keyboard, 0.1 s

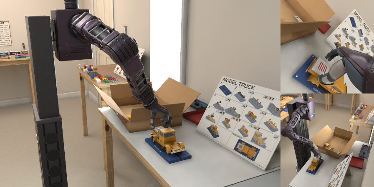R 83 486 1163, 1 100 -1, 91 -1 42, 55, tips 13 6 105, 20 73 105, 5 74 106, -9 34 55, -18 33 50. Base. Camera 575, 0 28 96, 100 1 0

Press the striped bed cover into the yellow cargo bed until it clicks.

> d1 x1
